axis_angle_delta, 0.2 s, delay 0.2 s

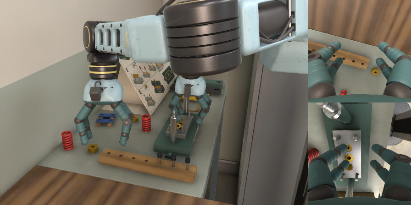R 302 65 885, 1 -13 -99, -100 -1 0, 44, tips 19 -30 131, 19 30 131, -19 30 131, -19 -30 131. L 446 330 935, -5 20 -98, 97 25 0, 69, tips 19 42 131, 19 -42 131, -19 -43 131, -19 43 131. Base. Camera 166 850 1273, 28 -87 -40, -95 -30 -1

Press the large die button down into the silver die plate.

right position: -0.1 0.0 -0.4; rotation: -0.71 0.69 -0.10 0.2; gripper: 4.4; thumb: 0.0 -0.1 0.0; index: 0.0 0.0 0.0; middle: 0.0 0.0 0.0; ring: 0.0 0.0 0.0
left position: 0.0 0.0 0.0; gripper: 6.9; thumb: 0.0 0.0 0.0; index: 0.0 0.0 0.0; middle: 0.0 0.0 0.0; ring: 0.0 0.0 0.0
base: 0.0 0.0 0.0
